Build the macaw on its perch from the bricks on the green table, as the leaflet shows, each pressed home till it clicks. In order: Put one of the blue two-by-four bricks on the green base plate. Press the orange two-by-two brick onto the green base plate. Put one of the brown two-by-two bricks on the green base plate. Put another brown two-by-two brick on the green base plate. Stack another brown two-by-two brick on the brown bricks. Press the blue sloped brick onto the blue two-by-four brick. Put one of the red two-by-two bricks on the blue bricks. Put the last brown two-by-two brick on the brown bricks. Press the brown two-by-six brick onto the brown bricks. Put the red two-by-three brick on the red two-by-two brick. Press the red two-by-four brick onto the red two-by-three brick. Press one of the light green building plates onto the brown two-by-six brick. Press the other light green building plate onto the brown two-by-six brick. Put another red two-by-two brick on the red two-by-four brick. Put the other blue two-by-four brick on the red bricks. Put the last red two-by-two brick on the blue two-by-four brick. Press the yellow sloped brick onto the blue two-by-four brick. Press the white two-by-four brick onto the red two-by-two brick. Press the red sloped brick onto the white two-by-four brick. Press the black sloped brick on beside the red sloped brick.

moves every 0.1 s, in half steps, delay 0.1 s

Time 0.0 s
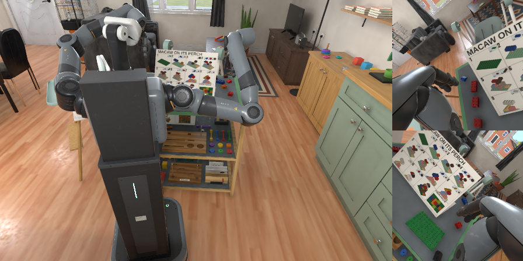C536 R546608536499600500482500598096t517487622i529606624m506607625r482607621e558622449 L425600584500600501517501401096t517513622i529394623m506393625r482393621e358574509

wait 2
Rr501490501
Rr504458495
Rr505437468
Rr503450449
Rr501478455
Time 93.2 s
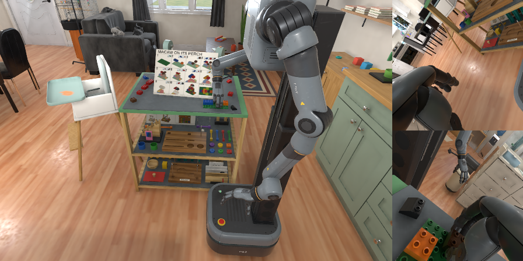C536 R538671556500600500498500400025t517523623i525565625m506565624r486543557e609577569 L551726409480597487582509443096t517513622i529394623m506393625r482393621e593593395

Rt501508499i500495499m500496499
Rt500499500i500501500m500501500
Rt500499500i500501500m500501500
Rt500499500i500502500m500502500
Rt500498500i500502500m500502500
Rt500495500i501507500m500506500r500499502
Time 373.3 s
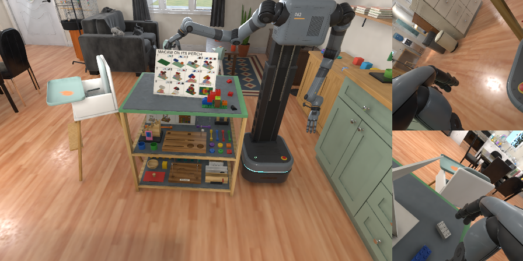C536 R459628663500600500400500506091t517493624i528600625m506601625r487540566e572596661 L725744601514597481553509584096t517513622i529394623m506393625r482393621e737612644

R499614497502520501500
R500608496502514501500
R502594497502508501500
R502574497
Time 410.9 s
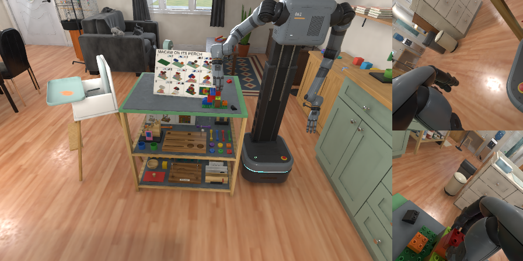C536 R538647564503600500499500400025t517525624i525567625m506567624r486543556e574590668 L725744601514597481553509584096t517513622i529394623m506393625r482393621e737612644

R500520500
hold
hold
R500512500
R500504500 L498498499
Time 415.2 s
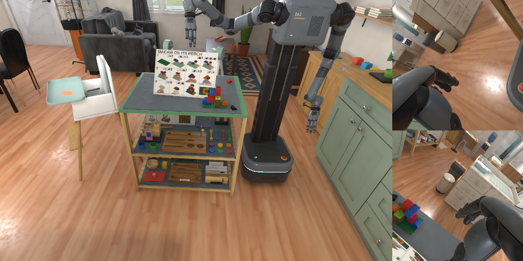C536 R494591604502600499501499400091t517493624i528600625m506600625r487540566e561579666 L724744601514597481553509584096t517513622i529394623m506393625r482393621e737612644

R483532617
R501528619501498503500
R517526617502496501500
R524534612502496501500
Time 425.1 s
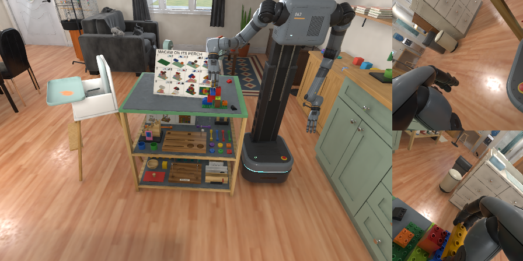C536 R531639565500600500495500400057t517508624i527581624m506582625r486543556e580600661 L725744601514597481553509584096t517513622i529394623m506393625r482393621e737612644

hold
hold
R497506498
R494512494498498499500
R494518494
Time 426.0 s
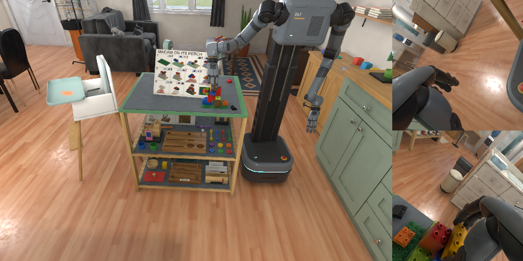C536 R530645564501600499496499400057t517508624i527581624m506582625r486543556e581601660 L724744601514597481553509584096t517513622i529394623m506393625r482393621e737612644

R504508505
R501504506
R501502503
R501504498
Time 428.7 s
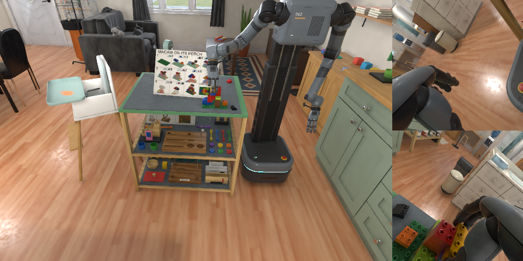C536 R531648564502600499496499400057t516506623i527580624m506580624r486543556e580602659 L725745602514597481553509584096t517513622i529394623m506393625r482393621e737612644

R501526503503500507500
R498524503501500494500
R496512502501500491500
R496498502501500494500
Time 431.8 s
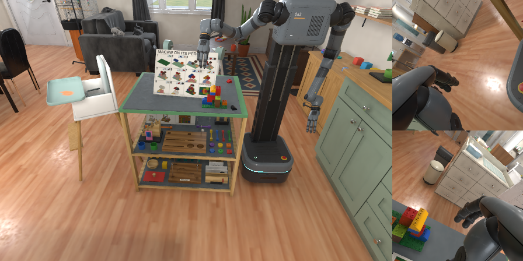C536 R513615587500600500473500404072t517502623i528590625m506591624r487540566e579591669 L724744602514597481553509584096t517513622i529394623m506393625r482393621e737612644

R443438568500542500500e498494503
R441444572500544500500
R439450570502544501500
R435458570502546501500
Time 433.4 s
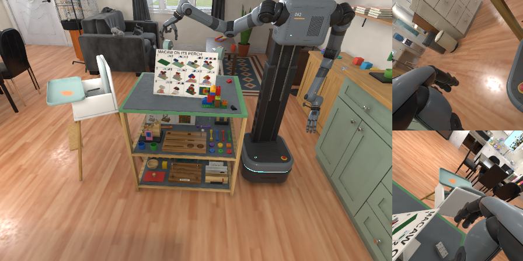C536 R453595648501600499400501508072t517502623i528590625m506591624r487540566e560583663 L724744601514597481553509584096t517513622i529394623m506393625r482393621e737612644

R423504577502538501500
R424510575502534501500
R431518568503530502500
R450532549503524502500
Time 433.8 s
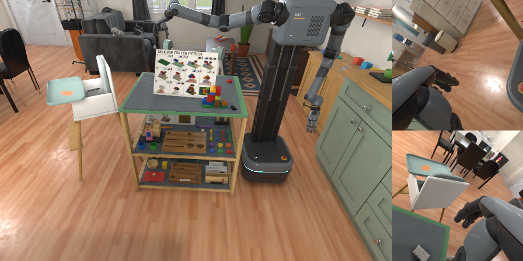C536 R436596665501600498406502535072t517502623i528590625m506591624r487540566e548572656 L724744601514597481553509584096t517513622i529394623m506393625r482393621e737612644

R471542531503516502500
R486538515503510502500
R494526506503506502500
R497514501
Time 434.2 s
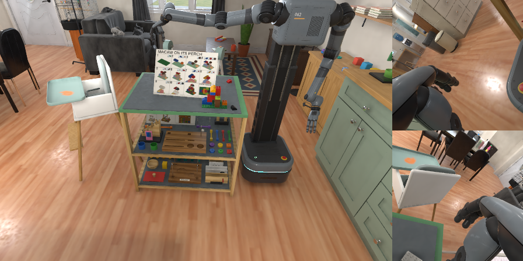C536 R431604671501600500411501546072t517502623i528590625m506591624r487540566e541567648 L724744601514597481553509584096t517513622i529394623m506393625r482393621e737612644

hold
hold
hold
R501502498 L500502500
R501508498e502508504 L500510500e501510498
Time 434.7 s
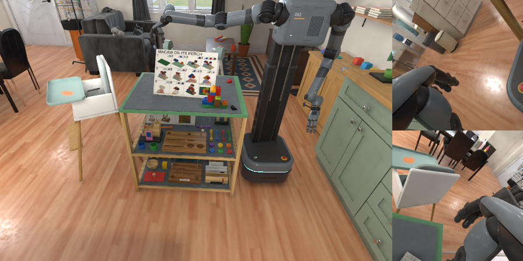C536 R430605671500600500411500546072t517502623i528590625m506591624r487540566e541567648 L725744602514597481553509584096t517513622i529394623m506393625r482393621e737612644

R500518500e501518503 L500520500e500520500
R500528500e500530500 L501528498e502530501
R500538500e500538500 L500538500e500538500
R500546500e500544500 L500546500e497546493
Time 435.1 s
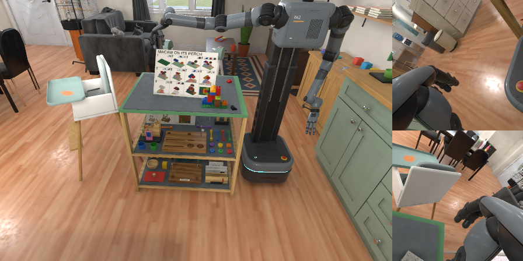C536 R430610671500600500411500546072t517502623i528590625m506591624r487540566e542571648 L725749602514597481553509584096t517513622i529394623m506393625r482393621e737616644

R500552500e501546498 L498552499e494550487
R500548500e500544500 L501550498e495548490
R502544501e502544501 L500544500e498544499
R500540500e500542500 L500540500e501540503
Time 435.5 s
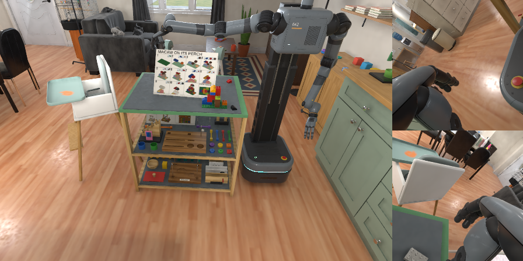C536 R430621671500600500411500546072t517502623i528590625m506591624r487540566e542581648 L725760601514597481553509584096t517513622i529394623m506393625r482393621e736626641

R500542500e500542500 L500542500e500542500
R500542500e500544500 L502544501e499544497
R500540500e500542500 L500540500e502540501
R500542500e500542500 L500540500e500540500
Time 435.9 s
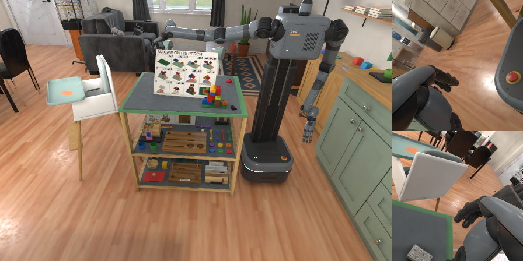C536 R430630671500600500411500546072t517502623i528590625m506591624r487540566e542590648 L725769602514597481553509584096t517513622i529394623m506393625r482393621e736635641

R500540500e500540500 L500540500e500540500
R502538501e502540501 L500538500e501538503
R500538500e502540501 L500540500e500540500
R500542500e500542500 L500542500e499542497
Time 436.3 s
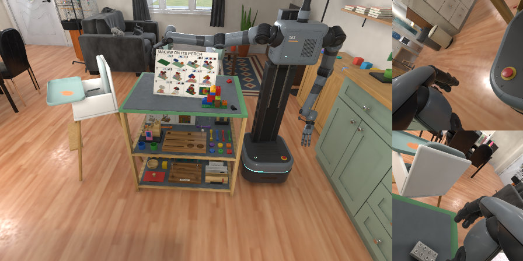C536 R431639671500600500411500546072t517502623i528590625m506591624r487540566e542599648 L725778601514597481553509584096t517513622i529394623m506393625r482393621e736644642

R500540500e500542500 L500540500e502540501
R500538500e500542500 L500538500e502540504
R500540500e500542500 L500542500e500542500
R500542500e500542500 L500544500e498544499
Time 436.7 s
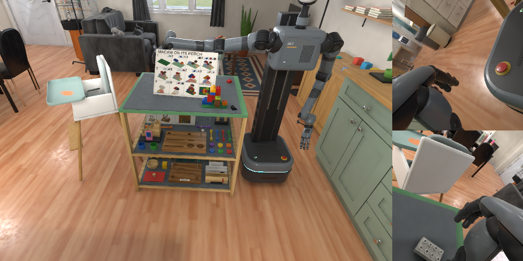C536 R430647671500600500411500546072t517502623i528590625m506591624r487540566e542608648 L724787601514597481553509584096t517513622i529394623m506393625r482393621e736653642

R500544500e502544501 L500544500e498544499
R500542500e502544501 L500542500e501542503
R500540500e502544501 L500540500e502542504
R500534500e500540500 L502536501e505536508
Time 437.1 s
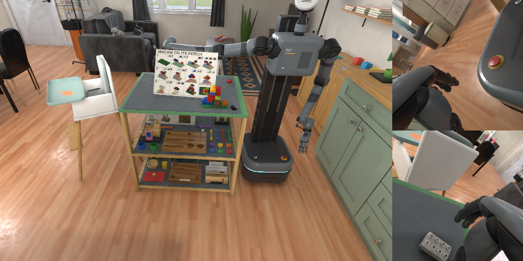C536 R430657671500600500411500546072t517502623i528590625m506591624r487540566e542617648 L724796601514597481553509584096t517513622i529394623m506393625r482393621e736662642

R500528500e499536502 L502528501e508530514
R500518500e501526503 L500518500e507520511
R500508500 L500508500e502510504
hold
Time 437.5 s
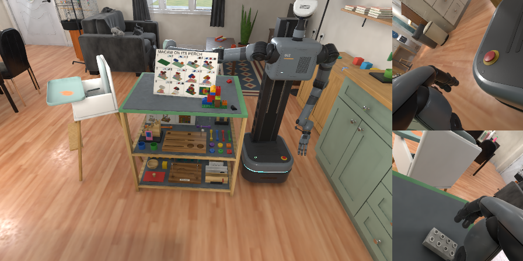C536 R430662671500600500411500546072t517502623i528590625m506591624r487540566e542624648 L724801601514597481553509584096t517513622i529394623m506393625r482393621e737669644

L500502500
hold
hold
R504502500t500504500i500498500m500498500
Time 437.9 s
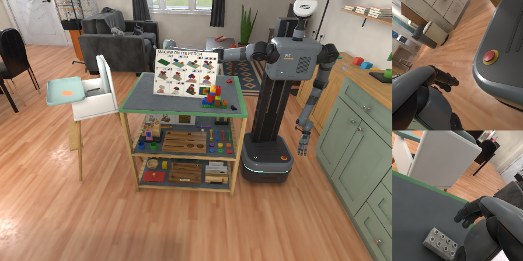C536 R430662671500600500411500546072t517502623i528590625m506591624r487540566e542624648 L725801602514597481553509584096t517513622i529394623m506393625r482393621e737669644

R509504501t500507500i500495500m500495500
R506508501m500495500
R499512502i500499500m500499500
R496510500t500509500i500496500m500496500r500500499
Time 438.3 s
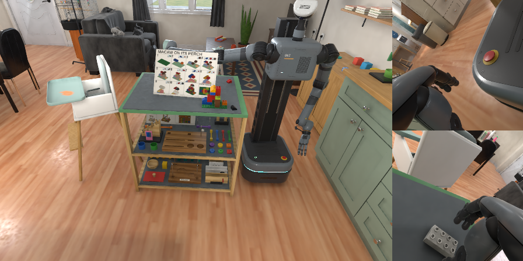C536 R431663671500600500411500546061t517508623i527586625m506586624r487540566e543626649 L725801602514597481553509584096t517513622i529394623m506393625r482393621e737669644

R494504499t500500501i500499500m500498500r500500501
Rt500498500i500499500
Rr500500501
hold
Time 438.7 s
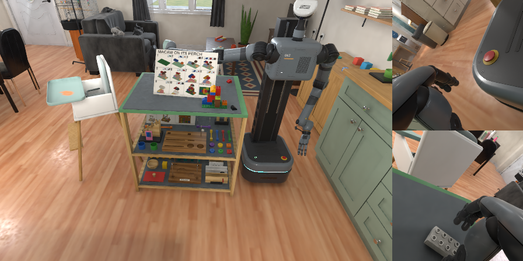C536 R430664671500600500411500546058t517510624i527584625m506584624r487540567e542625648 L725801601514597481553509584096t517513622i529394623m506393625r482393621e737669644

hold
R498508499t500502500i500499500
R494516499t500508500i500497500m500497500r500500499
R494524499t500503500i500498500m500498500
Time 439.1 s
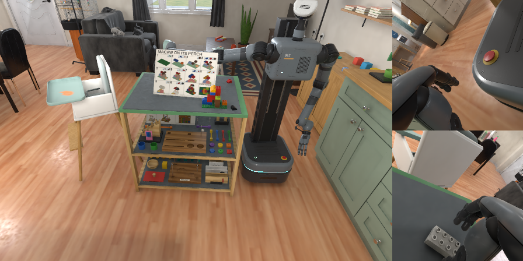C536 R430665671500600500411500546058t517510623i527584625m506584624r487540567e542625648 L725801601514597481553509584096t517513622i529394623m506393625r482393621e737669644

R497528498t500505500i500497500m500497500
R500526500t500511499i500494500m500494499r500500498
R500520500t500502500i500499500m500499500r500501500
R500512500t500496500r500500501
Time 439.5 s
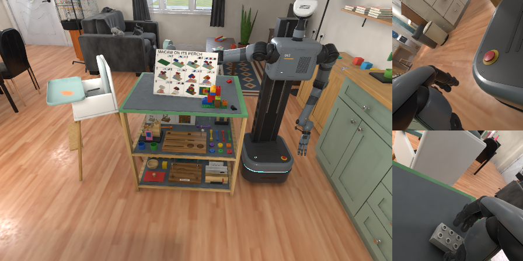C536 R430671671500600500411500546043t517519623i526579625m506579624r487540565e541626645 L724801601514597481553509584096t517513622i529394623m506393625r482393621e737669644

Ri500502500
hold
hold
Rt500506500i500495500m500495500
hold
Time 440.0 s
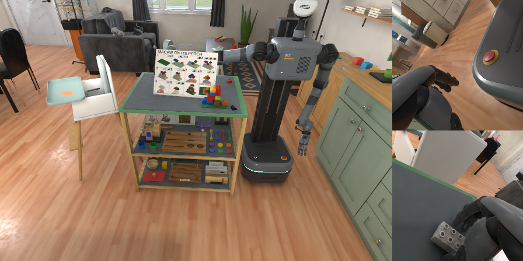C536 R430672671500600500411500546051t517513623i527580625m506581624r487540567e541626645 L725801601514597481553509584096t517513622i529394623m506393625r482393621e737669644

Ri500495500m500495500
Rt500504500i500495500m500495500
Ri500495500m500495500
Rt500503500i500495500m500495500
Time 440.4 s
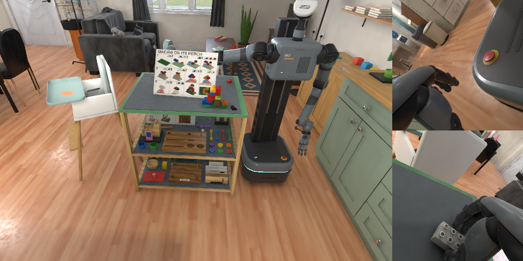C536 R429672671500600500411500546038t517520623i526574625m506575624r487540567e541626645 L725801601514597481553509584096t517513622i529394623m506393625r482393621e737669644

Rt500503500i500495500m500495500
Rt500503500i500495500m500495500
Rt500504500i500495500m500495500
Ri500498499m500498499
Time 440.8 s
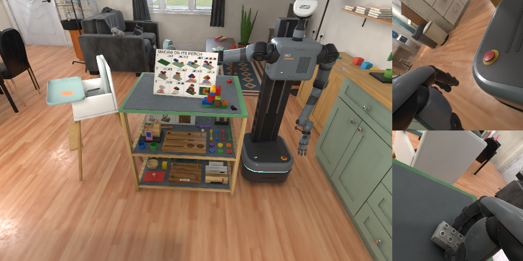C536 R430672671500600500411500546030t517522623i525568625m506569625r487540567e541626645 L725801601514597481553509584096t517513622i529394623m506393625r482393621e737669644

Rt501516496i499493498m500494497r500500498
Rt502527492i499488496m500489495r500500497
Rt503530490i499486496m500487495r500500497
Rt503530490i499484496m500485495r500500497
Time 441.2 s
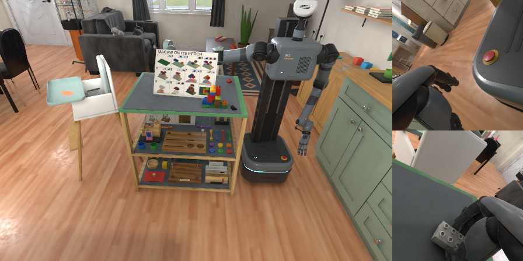C536 R430672671500600500411500546026t517524623i525567624m506567624r487540565e541626645 L725801601514597481553509584096t517513622i529394623m506393625r482393621e737669644

Ri499484495r500500497
Rm500485494r500500497
Rt504530490r500500497
hold
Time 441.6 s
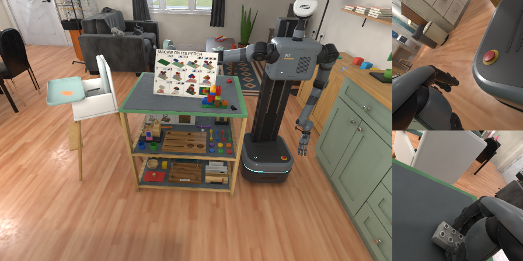C536 R430672671500600500411500546025t516524623i525566624m506567624r487540561e541626645 L724801601514597481553509584096t517513622i529394623m506393625r482393621e737669644

Rr500501497
hold
hold
Rr500501499
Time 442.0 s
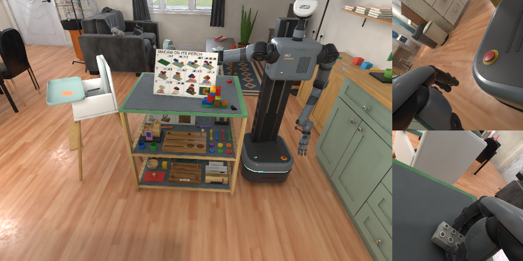C536 R430672671500600500411500546025t516524623i525566624m506567624r487541558e541626645 L725801601514597481553509584096t517513622i529394623m506393625r482393621e737669644

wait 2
R500492500
R500482500
R500466500
R501452498500502500500
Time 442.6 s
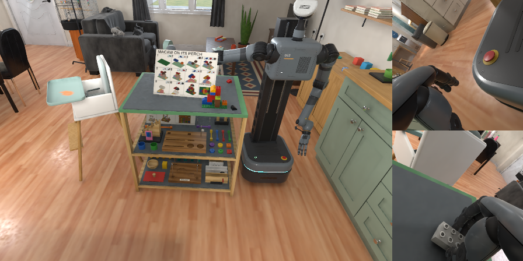C536 R429670671500600500411500546025t516524623i525566624m506567624r487542557e541626645 L724801601514597481553509584096t517513622i529394623m506393625r482393621e737669644

R501452498
R502466501
R500484500
R500494500
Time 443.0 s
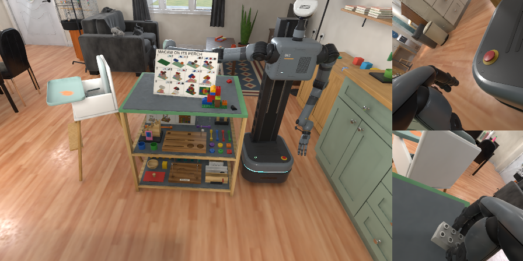C536 R430661671500600500412500547025t516524623i525566624m506567624r487542557e541623647 L725801601514597481553509584096t517513622i529394623m506393625r482393621e737669644

Rt505531489r500501499
hold
hold
R500498500 L500498500
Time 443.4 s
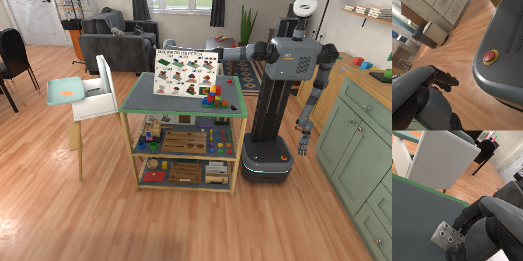C536 R430660671500600500412500547025t517524623i525566624m506567624r486543556e541623647 L724801601514597481553509584096t517513622i529394623m506393625r482393621e737669644

R500494500 L500494500e500494500
R500486500e500486500 L500486500e500486500
R500478500e500478500 L500480500e498480499
R500472500e500472500 L500474500e498474499
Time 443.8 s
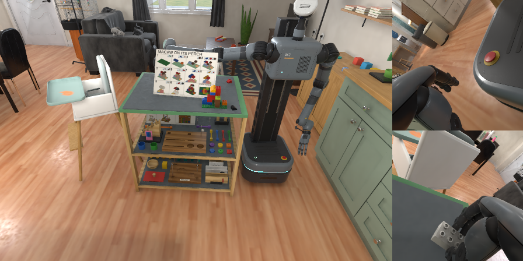C536 R430659671500600500412500547025t517525623i525566624m506567624r486543556e540621647 L724800601514597481553509584096t517513622i529394623m506393625r482393621e737667644

R500466500e500466500 L500466500e498466499
R500460500e500460500 L500460500e500460500
R500454500e500458500 L499454502e502456504
R500448500e499454502 L499448502e505450510
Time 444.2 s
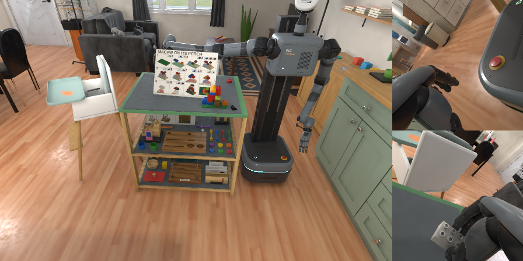C536 R430652671500600500412500547025t517525623i525566624m506567624r486543556e540614647 L724793601514597481553509584096t517513622i529394623m506393625r482393621e737660644

R501448498e499454502 L500448500e505450510
R500456500e500458500 L501456498e501458503
R500460500e500460500 L503460499e499460497
R500458500e500458500 L500458500e500458500
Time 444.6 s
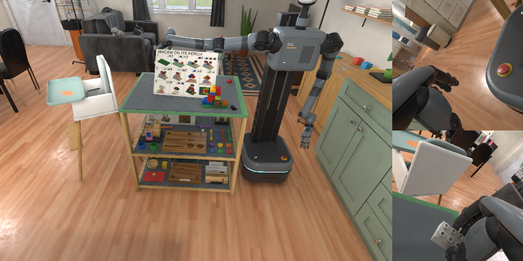C536 R430641671500600500412500547025t517525623i525566624m506567624r486543556e540604647 L724782601514597481553509584096t517513622i529394623m506393625r482393621e738650646

R500456500e500458500 L500456500e501458503
R500460500e500460500 L500460500e498460499
R502460501e502460501 L502460501e499460497
R500456500e502458501 L500456500e500458500
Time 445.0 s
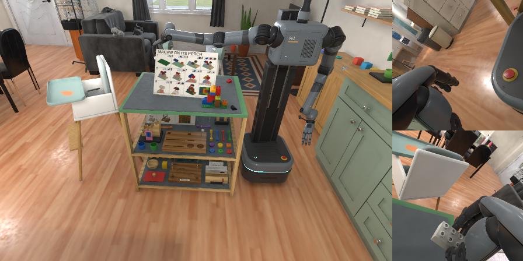C536 R429632671500600500412500547025t517525623i525566624m506567624r486543556e540595647 L724773602514597481553509584096t517513622i529394623m506393625r482393621e738641646

R501456498e500458500 L500458500e500458500
R501462498e500460500 L500462500e498462496
R500458500e500458500 L500458500e500458500
R500458500e500458500 L500458500e500458500
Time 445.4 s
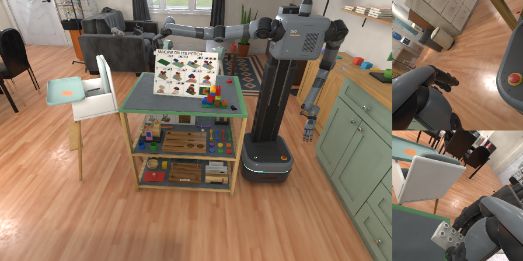C536 R430623671500600500412500547025t517525623i525566624m506567624r486543556e540586647 L724764602514597481553509584096t517513622i529394623m506393625r482393621e738632646

R500458500e500458500 L500460500e499460497
R502458501e500458500 L500458500e500458500
R500456500e500458500 L501456498e500456500
R500454500e500456500 L500456500e502456501
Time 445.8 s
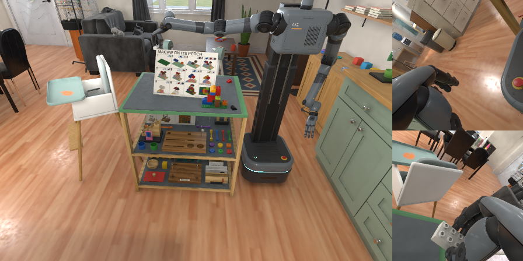C536 R430614671500600500412500547025t517525623i525567624m506567624r486543556e540577647 L724755602514597481553509584096t517513622i529394623m506393625r482393621e738623646

R500458500e500458500 L500458500e500458500
R500460500e500460500 L500460500e498460499
R500462500e500460500 L500462500e499462497
R500458500e500460500 L500458500e502460501
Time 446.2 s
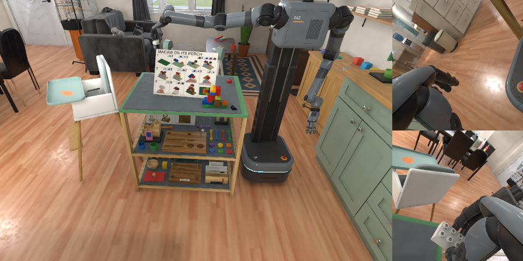C536 R430605671500600500412500547025t517525623i525567624m506567624r486543556e540568647 L724746602514597481553509584096t517513622i529394623m506393625r482393621e738614646

R500458500e500460500 L500458500e500458500
R501458498e500458500 L502460501e498458499
R502458501e500458500 L500458500e500458500
R500456500e500458500 L500456500e500458500
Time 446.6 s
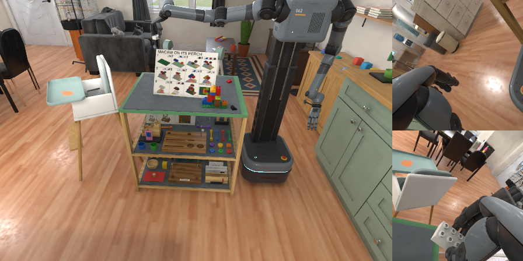C536 R430596671500600500412500547025t517525623i525566624m506567624r486543556e540559647 L724737602514597481553509584096t517513622i529394623m506393625r482393621e738605646

R500458500e500458500 L500460500e499458497
R500458500e500458500 L500458500e500458500
R500458500e500460500 L501460498e498460499
R501458498e500460500 L500460500e498460499
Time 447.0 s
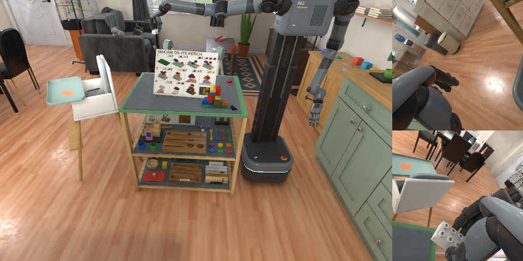C536 R430587671500600500412500547025t517525623i525567624m506567624r486543556e540550647 L724728602514597481553509584096t517513622i529394623m506393625r482393621e738596646

R501458498e500458500 L500458500e500458500
R500458500e500458500 L500458500e500458500
R500458500e500458500 L500458500e501458498
R500458500e500458500 L500458500e499458497
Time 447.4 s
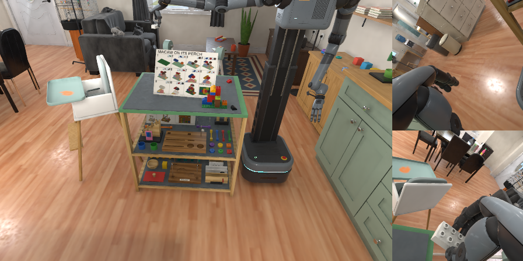C536 R430578671500600500412500547025t517525623i525567624m506567624r486543556e540541647 L725719602514597481553509584096t517513622i529394623m506393625r482393621e738587646

R500464500e500460500 L501464498e498462492
R500470500e500464500 L501470498e494468487
R500474500e500472500 L500476500e495474490
R500482500e500482500 L499482502e498482496
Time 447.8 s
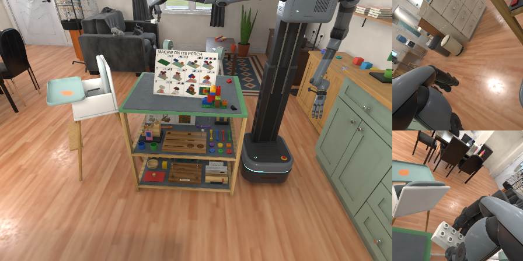C536 R429570671500600500412500547025t517525623i525567624m506567624r486543556e540532647 L725711601514597481553509584096t517513622i529394623m506393625r482393621e737579644

R502490501 L500490500e500490500
hold
hold
L500498500
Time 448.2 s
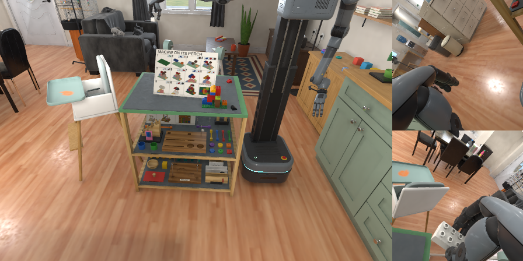C536 R430568671500600500412500547025t517525623i525567624m506567624r486543556e541530647 L724709602514597481553509584096t517513622i529394623m506393625r482393621e737576644

hold
hold
R506504494500498500500
R513510487500494500500
